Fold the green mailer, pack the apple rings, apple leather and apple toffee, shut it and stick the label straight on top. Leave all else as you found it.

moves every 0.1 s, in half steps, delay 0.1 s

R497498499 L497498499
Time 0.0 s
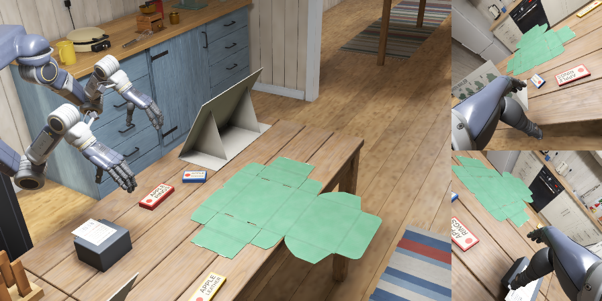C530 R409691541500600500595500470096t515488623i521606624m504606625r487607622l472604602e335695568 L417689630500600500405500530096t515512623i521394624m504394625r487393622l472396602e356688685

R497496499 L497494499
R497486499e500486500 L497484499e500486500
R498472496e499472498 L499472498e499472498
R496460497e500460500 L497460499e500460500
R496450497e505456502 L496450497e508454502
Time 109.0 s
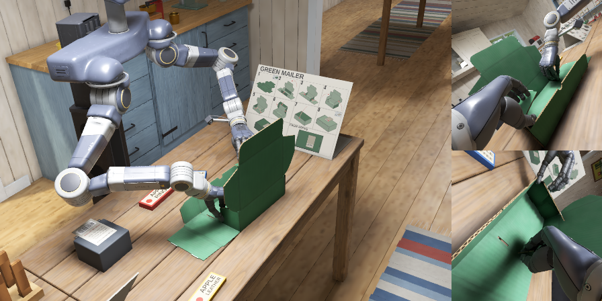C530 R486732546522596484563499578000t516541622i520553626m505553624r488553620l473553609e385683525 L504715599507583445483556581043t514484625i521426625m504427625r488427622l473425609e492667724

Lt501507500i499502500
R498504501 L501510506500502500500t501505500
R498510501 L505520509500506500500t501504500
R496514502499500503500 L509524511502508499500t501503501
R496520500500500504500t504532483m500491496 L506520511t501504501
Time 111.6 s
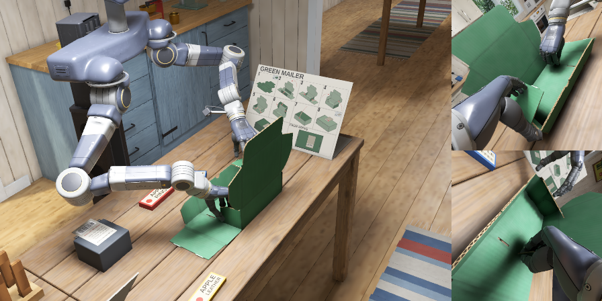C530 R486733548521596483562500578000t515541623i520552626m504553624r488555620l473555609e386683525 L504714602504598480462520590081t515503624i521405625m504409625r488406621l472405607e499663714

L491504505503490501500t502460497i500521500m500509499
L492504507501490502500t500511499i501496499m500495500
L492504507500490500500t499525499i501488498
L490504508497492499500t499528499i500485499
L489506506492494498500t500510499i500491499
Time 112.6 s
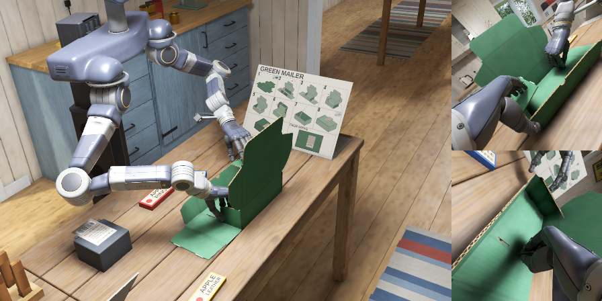C530 R486733548521596483562500578000t515541623i520552626m504553624r488555620l473555609e386683525 L500717606516589457459546579080t515500624i521404625m504406625r488406621l472405607e477684727

L493512504477504488500i500503501m500501500
L497504499
Li500503500
hold
hold
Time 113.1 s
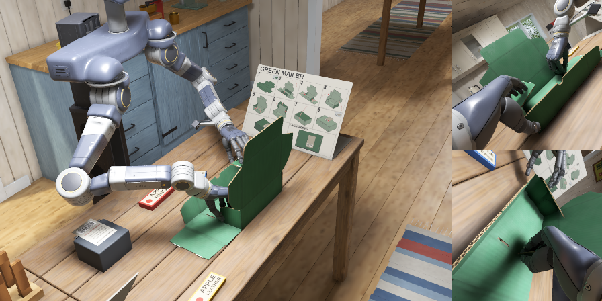C530 R486733548521596483562500578000t515541623i520552626m504553624r488555620l473555609e386683525 L500718606520583448463556574078t515500624i521406625m504407625r488406621l472405607e468690730

hold
L499502498499504498500t500491500i500510500m500509500r500509500l500508502
L497502499496506497500t500487500i500513500m500512500r500512500l500511502
L497502499496506497500t500488500i500513500m500512500r500512500l500511501
L498504501496506497500t500489500i500513500m500512500r500512500l500511500
L498506501496506497500t499500500i500504500m500505500r500504500l500503500
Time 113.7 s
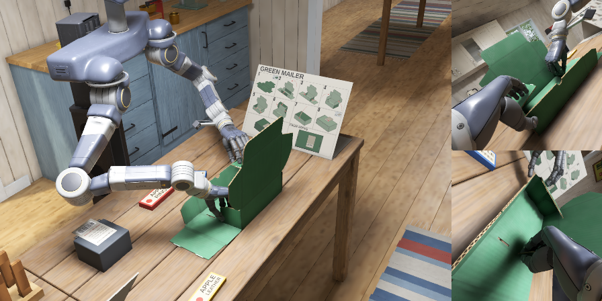C530 R486733548521596483562500578000t515541623i520552626m504553624r488555620l473555609e386683525 L499718606520580444467559574053t515486624i521418625m504418626r488421622l472420609e468688731

L499506498496506497500t500496500i500502500m500500499
L501504497496506497500
L501504497496506497500
L500504496496506497500t500494499i500505500m500503500r500503500l500503500
L502504495496508497500m500504500
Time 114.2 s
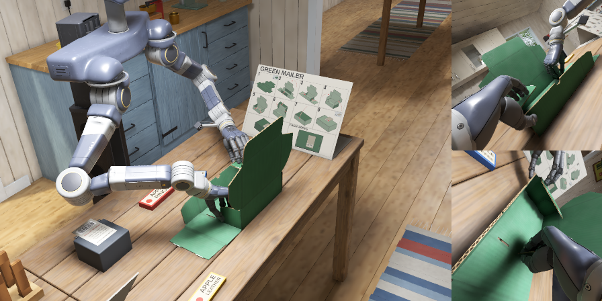C530 R486733548521596483562500578000t515541623i520552626m504553624r488555620l473555609e386683525 L499719606519577439473564572049t515483624i520419625m504419625r488422621l472420609e468687732

L503502494495508498500i501506499r500503500l500503500
L503502494495508498500i501506500m500503500r500502500l500502500
L502504492494508497500t500496500i501506500m500503500r500503500l500503500
L504504491494508497500i500505500
L504504491495510498500i500503500
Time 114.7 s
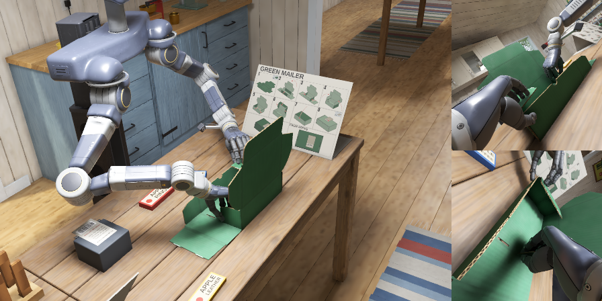C530 R486733548521596483562500578000t515541623i520552626m504553624r488555620l473555609e386683525 L500719605516573433480569570040t515479624i521424625m504424625r488427621l472425609e471686731

L505502493495508498500t499495499i500504499m500502500r500503500l500502500
L503502494497504499500m500502500l500502500
Lt499495499i500503500m500502500
L503502496t500495499l501501500
Lt500495500
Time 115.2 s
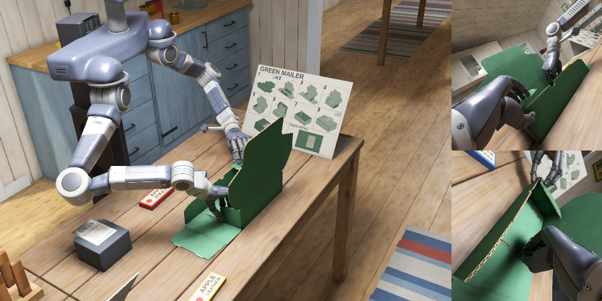C530 R486733548521596483562500578000t515541623i520552626m504553624r488555620l473555609e386683525 L501719604513571431483571569037t516478624i521426625m504425625r488430621l472427609e473685731

L502502495504500498500
L501502493519496497500
L500504488534492495500
L501504486543492495500t499495499i500504500m500503500r500502500l500502500
L501506486544492494500l500503500
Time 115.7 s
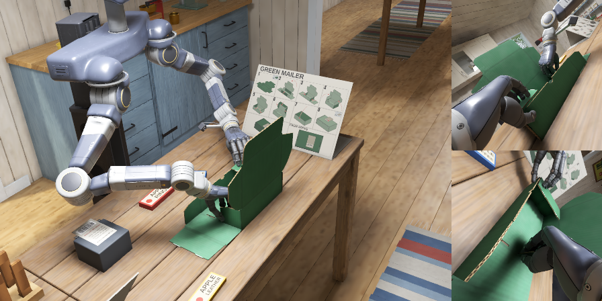C530 R486733547521596483562500578000t515541623i520552626m504553624r488555620l473555609e386683525 L501720603518583448482555581034t516475624i521428625m504426625r488430621l473428609e482678728

L502506487544490494500m500504500r500502500
L502508487543490495500r500501500e579436431
L503510489544492494500t499498500l500501500
L503514489544492494500t499499500m500501500
L504516491544492492500t499500500i500499500
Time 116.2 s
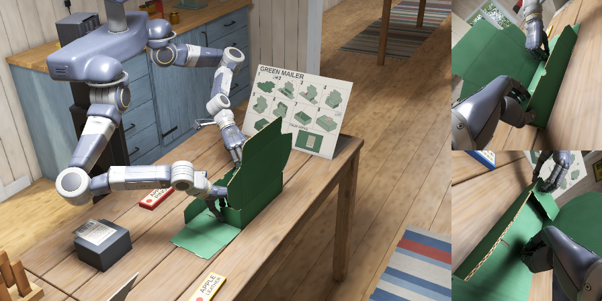C530 R486733547521596483562500578000t515541623i520552626m504553624r488555620l472555609e386682525 L501721602527595486478521595030t517475624i521431625m504429625r488432621l473431609e502661709

L505520493544492492500t498501500
L506526494544494494500r500499501
L508530498543494495500i500499500e518466408
L512536505536492499500t499500500e508480427
L516542509527494503500
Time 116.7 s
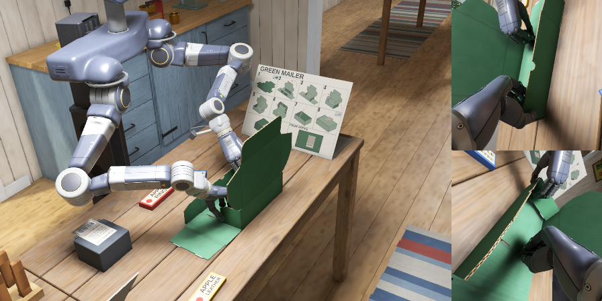C530 R486733547521596484562500578000t514541623i520552626m504553624r488555620l472555609e386682525 L502727602534591523472486595033t516478624i521429625m504429625r488431621l473431609e508652684

L516536516512506509500
L512526521499518514500m500499501
R495522496 L507514526494528517500l499500500
L507508528492536518500r500501500l499500500
L508506527491538521500t499501500i500498500m500499500r500498499l499496500
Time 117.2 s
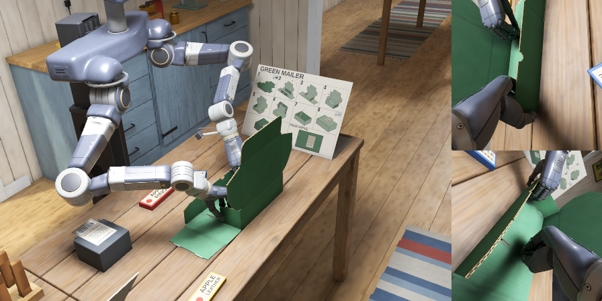C530 R486733547522596484562500578000t514541623i520552626m504553624r488555620l472555609e385682525 L503731606528594518495482598034t516477624i521429625m504428626r488428622l473428609e508650693

L508506523491536521500l499496500e497462545
L512506518489534517500t500502500
L517504514487534514500
L525502504485536506500t500501500
L531504499485538497500i501501500r499501500
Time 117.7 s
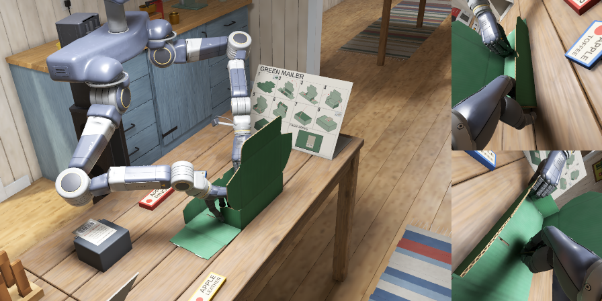C530 R486733547521596484562500578000t514541623i520552626m504553624r488555620l472555609e385683525 L506732609519598501530493595037t515479624i521426625m504427626r488425621l473424609e506647702

L538502495487536493500r499502500l499500500
L542502488490532494500
L540500482492526498500
L540498478496518502500r500503500
L541498475504512507500i499500500m501502499e508512452
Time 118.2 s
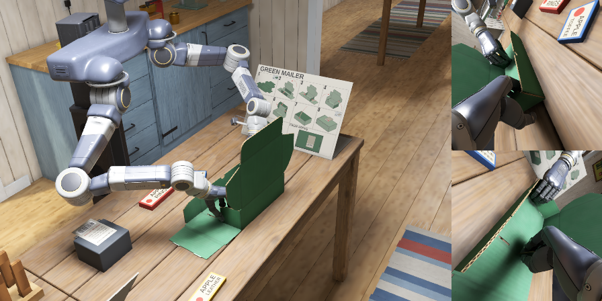C530 R486733547521596483562500578000t514541623i520552626m504553624r488555620l472554609e385683525 L515732605520597488554499584038t515479624i522427625m504426626r487426621l472424609e504658703

L539500472509508511500e512500439
L532508471516502516500i499501500
L520520475520498519500m500502500
L510516485514498513500
L503506496507498505500
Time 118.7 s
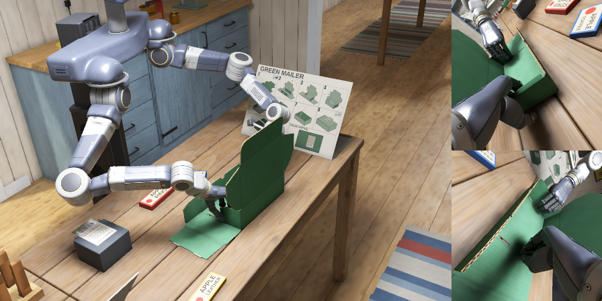C530 R486733547521596484562500578000t515541623i520552626m504553624r488555620l472554609e385683525 L522734598505600500558497581037t515479624i520427625m505427625r487427622l472424609e506660683

L500502500i501500500m499501500
hold
Lt500497500i500503500l500504500
L502500499t500496500i500505500m500501500l500505500
L504500498500502500500t500496500i500505500m501500500l500505500
L505500497t500496500i500499500l500505500
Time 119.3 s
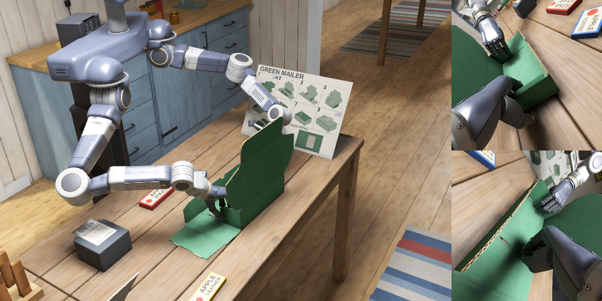C530 R486733547521596484562500578000t514541623i520552626m504553624r488555620l472554609e385683525 L522734598505600501558496581033t515476624i521429626m504427625r487428622l472428609e506660682

L505500497t500497500l500505500
L505500497500502500500t500497500l500505500
Lt500497500m499500500l501500500
L505498497500502500500t500497500l500499500
L505498497t499497500
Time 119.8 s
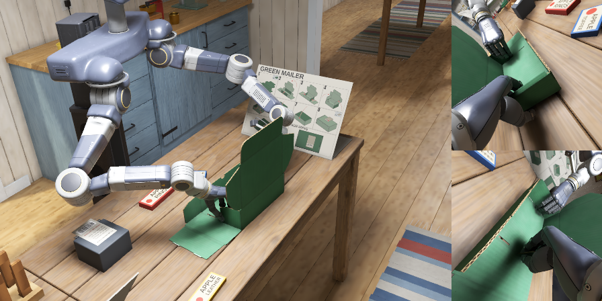C530 R486733547521596484562500578000t514541623i520552626m504553624r488555620l472554609e385683525 L523734597505600501560496580029t516471624i521427626m504427625r487428622l473431609e506661680

L505498497t499497500
L503500496500502500500t500497500
L502500499t500497500
L503500501498500501500t500497500
Lt500497500
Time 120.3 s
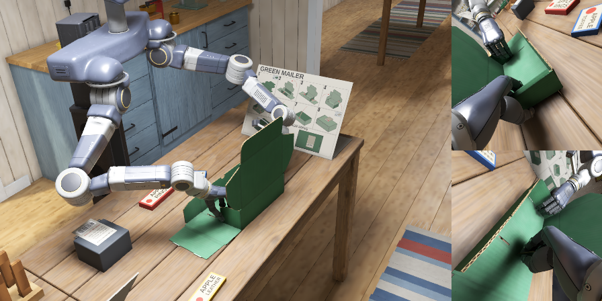C530 R486733547521596484562500578000t514541623i520552626m504553624r488555620l472554609e385683525 L524734597505600501561496579025t515467624i521427626m504426625r487428622l473431609e506661680

L502500504498500501500t500497500
L502500504498500501500t500497500
hold
L504498503498500501500t500497500
hold
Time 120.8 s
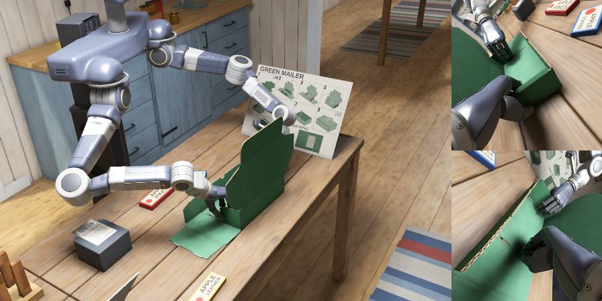C530 R486733547521596484562500578000t514541623i520552626m504553624r488555620l472554609e385683525 L524734597504600499561498579021t515463624i521426626m504426626r487427622l473430609e506661680

L502500504498498501500t500497500
hold
Lt500497500
Lt500497500r500501500
Lt501490496i500508499m500504499r500502500
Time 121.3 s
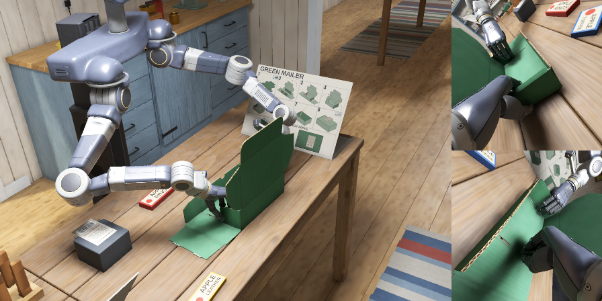C530 R486733547521596484562500578000t514541623i520552626m504553624r488555620l472554609e385683525 L524734597503600498561500579018t515459625i521426626m504426626r487427622l473430609e506662681

L504498503498500501500t503477488i499515496m501508497r501504499l500502500
L505496504496500502500t505466479i499522493m501512496r501506498l500503500
L502496504496500502500t504470482i499520494r501506499
L499496503497500504500t504474485l500504499
L499496503497498504500r500505499
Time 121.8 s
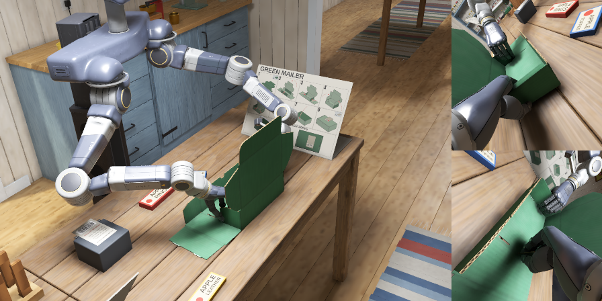C530 R486733547521596484562500578000t515541623i520552626m504553624r488554620l473554609e385683525 L525733598501600496561502579007t515452621i521431625m504430624r488430621l472430609e505662682

L502498504496498505500r500506499
L503496505l501504500
L504494507496498502500
L504494507496498502500
hold
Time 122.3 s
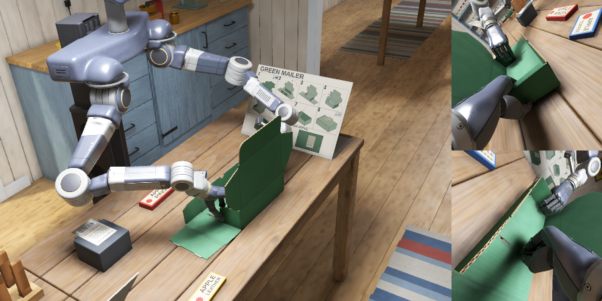C530 R486733547521596484562499578000t514541623i520552626m504553624r488555620l472554609e385683525 L525733599499600494562505578007t516452621i521431625m504430624r488430622l473431609e505663682

hold
R498518496t504526488i499482492m500493497r500499500 L505498504
R498516496t501511496i500493497m500497499l500499500
R498514496t500499500i500501500m500501500r500501500l500501500 L505500504t504475486r500506498
R498512496t500499500i500502500m500502500r500502500l500502500 L505502504
R497504499t501498499i500504500m500503500r500503500l500502500
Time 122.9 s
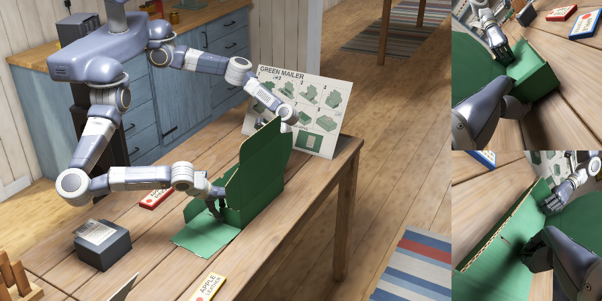C530 R486734547520597483562500578001t514538623i521553626m504554625r488556620l472556609e386683525 L525734599499600494562505579006t516452621i520432625m504431624r487431621l473431609e505664683

R496492502t501498499i499505500m500504500r500504500l500502500 L499500503
R496462502t501488500i500514500m500511500r500510500l499512500
R497434504t501486501i500512500r500510501l500514499
R498426508502504499500t500492502m500507501r500506501l500510499e505470479 Lt502477487i500519494m500507498r501504499
R498432517502510499500l501503500e504472482 L499500503l499498500
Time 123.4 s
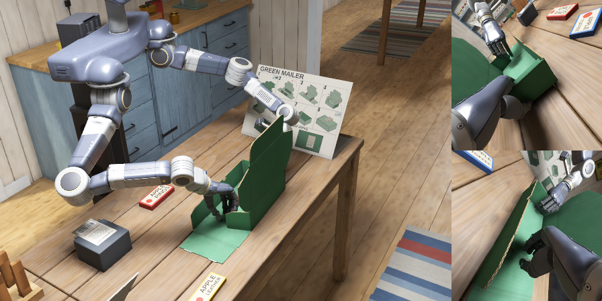C530 R486724547520597483563500578026t515526623i520566626m504566625r488567621l472569609e386678522 L525734599499600493561506579004t517451621i520431625m504432624r487433621l473434609e505664683

R498442533501520497500t500502501
R494454551500530496500
R490466569502540495500 Lr500504499l500501500
R490476581504548495500
R492480589503552494500
